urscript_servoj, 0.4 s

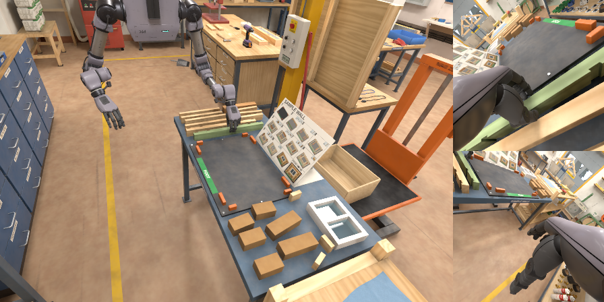R joints -11 24 127 35 -76 -14, 400 -290 157, 0 0 -100, 87 50 0, 96, tips 15 -12 123, 26 105 124, 5 106 125, -16 106 122, -40 102 103. L joints -5 12 97 11 -54 2, 456 342 32, 0 0 -100, -100 0 0, 32, tips 15 -23 124, 23 -71 125, 5 -70 125, -11 -40 66, -27 -38 60. Torso joints 615. Base. Camera 1595 -214 894, -70 33 -64, 37 92 8
servoj([-0.1982, 0.4174, 2.2083, 0.6081, -1.3304, -0.2468]) # right
rq_move(0) # right
set_thumb([0.015, -0.012, 0.123]) # right
set_index([0.026, 0.105, 0.124]) # right
set_middle([0.005, 0.106, 0.125]) # right
set_ring([-0.016, 0.106, 0.122]) # right
set_little([-0.040, 0.102, 0.103]) # right
servoj([-0.0894, 0.2125, 1.6868, 0.1938, -0.9493, 0.0296]) # left
rq_move(169) # left
set_thumb([0.015, -0.023, 0.124]) # left
set_index([0.023, -0.071, 0.125]) # left
set_middle([0.005, -0.070, 0.125]) # left
set_ring([-0.011, -0.040, 0.066]) # left
set_little([-0.027, -0.038, 0.060]) # left
set_torso([0.615])
set_base([0.000, 0.000, 0.0000])

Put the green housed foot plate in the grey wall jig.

rq_move(193) # left
set_thumb([0.015, -0.025, 0.124]) # left
set_index([0.022, -0.065, 0.125]) # left
set_middle([0.005, -0.063, 0.125]) # left
set_ring([-0.011, -0.040, 0.067]) # left
